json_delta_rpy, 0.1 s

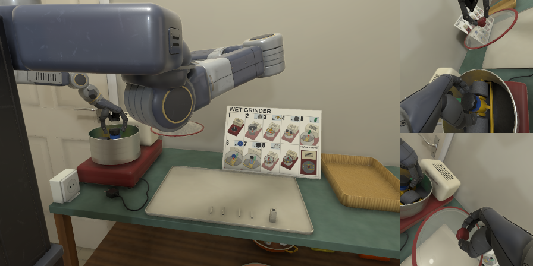R 575 -105 275, 0 0 -100, 96 26 0, 24, tips 15 28 124, 23 66 125, 5 66 124, -10 43 56, -22 42 51. L 573 162 204, 0 0 -100, -71 71 0, 54, tips 15 -12 124, 24 -81 125, 6 -81 125, -10 -40 66, -21 -39 59. Base. Camera -365 -366 542, 93 17 -32, 18 -98 1

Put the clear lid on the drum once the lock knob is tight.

{"right": {"grip": 0.09}, "left": {"position": {"x": -0.1, "y": 0.3, "z": -0.2}, "rotation": {"roll": 0.0, "pitch": 0.2, "yaw": 6.8}}}
